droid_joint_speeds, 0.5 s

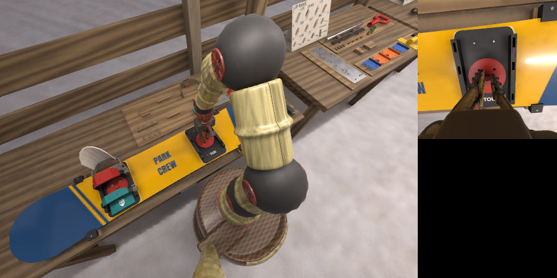R joints 15 -4 42 116 0 25 -8, 396 -94 68, 1 0 -100, -12 -99 0, 13. Torso joints 222. Base. Camera 27 152 867, 38 -28 -88, -59 -81 0

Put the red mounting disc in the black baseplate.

[0.00, 0.01, 0.00, -0.01, 0.00, 0.00, 0.00, 1.00, 0.000, 0.000, 0.000, 0.000]
